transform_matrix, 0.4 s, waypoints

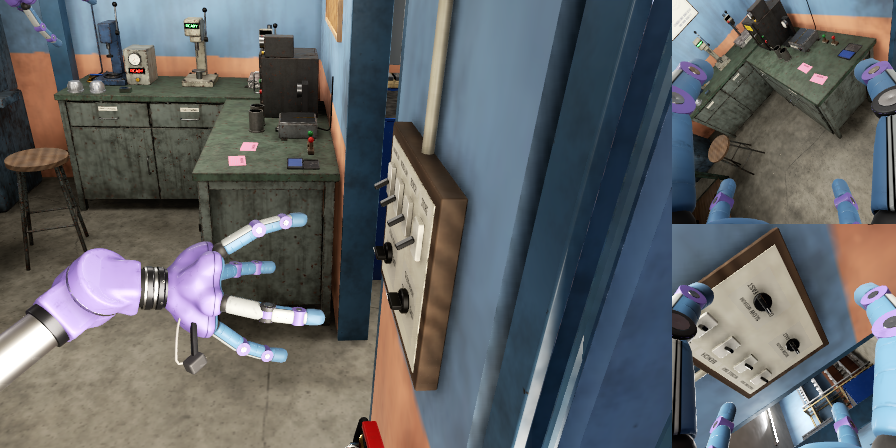R 697 -470 1222, 97 -9 -22, 5 98 -21, 195, tips 0 -110 179, 109 0 179, 0 109 179, -110 0 179. L 466 696 1533, 60 62 -50, 77 -61 17, 195, tips 0 110 179, 110 0 179, 0 -110 179, -110 0 179. Camera 451 -1094 1677, 41 79 -45, 89 -45 3
right matrix: -0.230 0.047 0.972 0.697 -0.191 0.977 -0.093 -0.470 -0.954 -0.207 -0.216 1.222; gripper: 0.195; thumb: 0.000 -0.110 0.179; index: 0.109 0.000 0.179; middle: 0.000 0.109 0.179; ring: -0.110 0.000 0.179
left matrix: 0.202 0.771 0.604 0.466 0.484 -0.615 0.623 0.696 0.851 0.166 -0.497 1.533; gripper: 0.195; thumb: 0.000 0.110 0.179; index: 0.110 0.000 0.179; middle: 0.000 -0.110 0.179; ring: -0.110 0.000 0.179

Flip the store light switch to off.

right matrix: -0.468 0.260 0.845 0.698 0.088 0.965 -0.248 -0.509 -0.880 -0.042 -0.474 1.219; ring: -0.109 0.000 0.179
left matrix: 0.202 0.771 0.604 0.466 0.484 -0.615 0.622 0.696 0.852 0.167 -0.497 1.533
